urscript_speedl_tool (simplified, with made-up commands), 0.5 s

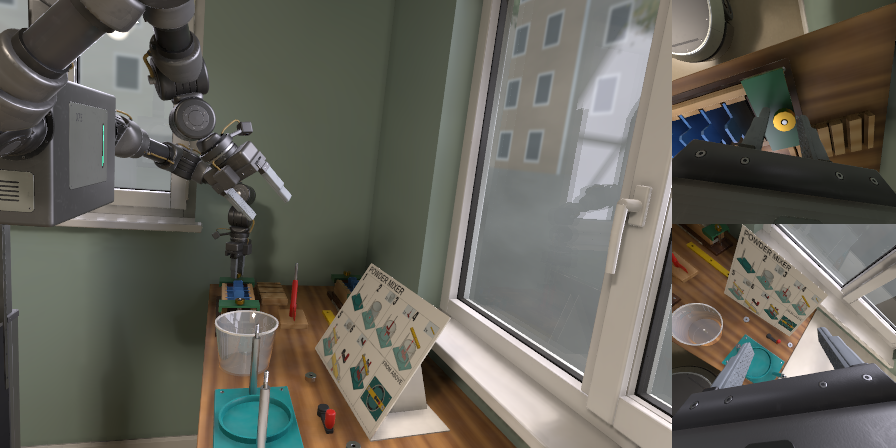R -127 118 868, 65 71 28, 74 -50 -46, 90. L -313 469 1542, 0 100 0, 27 0 96, 39. Base. Camera 580, 2 16 99, 100 -10 0

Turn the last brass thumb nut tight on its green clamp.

right: speedl(in_tool([0.000, 0.000, 0.000, 0.00, 0.00, 0.00]), a=5)
right: rq_move(47)
left: speedl(in_tool([0.001, 0.000, 0.001, 0.01, -0.01, -1.48]), a=5)
left: rq_move(164)
set_base([0.000, 0.000, 0.000])
